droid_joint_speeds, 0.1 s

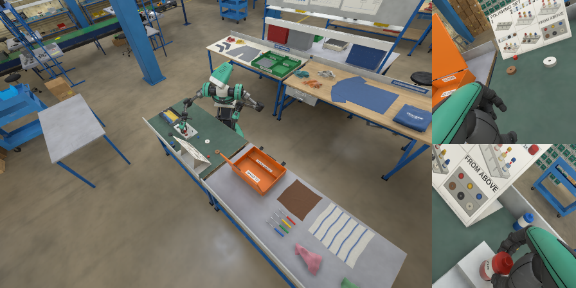R joints 52 55 -29 97 44 -79 38, 604 -362 93, 0 3 -100, 96 -27 0, 31, tips 16 23 124, 24 69 125, 7 69 125, -10 43 56, -22 42 51. L joints 33 59 -4 136 63 -85 38, 450 203 183, 6 -19 -98, -98 19 -9, 23, tips 15 -21 124, 15 -73 125, 6 -43 74, -10 -40 66, -21 -39 60. Torso joints 197. Base. Camera 1900 559 1656, -58 -25 -78, -25 96 -12

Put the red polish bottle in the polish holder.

[-0.04, 0.00, 0.00, 0.00, -0.02, 0.04, 0.01, 0.83, 0.000, 0.000, 0.000, 0.000, 0.000, 0.000, 0.000, 0.000, 0.000, 0.000, 0.000, 0.000, 0.000, 0.000, 0.000, -0.01, 0.00, 0.01, 0.00, 0.00, 0.00, 0.00, 0.77, 0.000, 0.000, 0.000, 0.000, 0.000, 0.000, 0.000, 0.000, 0.000, 0.000, 0.000, 0.000, 0.000, 0.000, 0.000, 0.000, 0.000, 0.000, 0.00]
